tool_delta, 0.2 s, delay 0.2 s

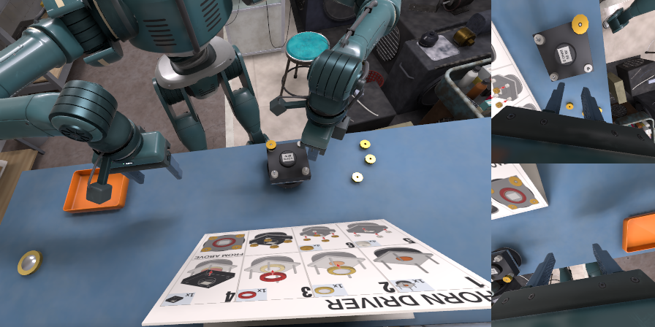R -236 423 197, -1 100 1, -100 -1 -8, 72. L 96 477 269, 0 100 -1, 42 1 91, 33. Base. Camera 587, -12 89 45, 99 13 0

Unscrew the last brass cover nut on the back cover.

R500500500 L573491499500500606500 B500500500
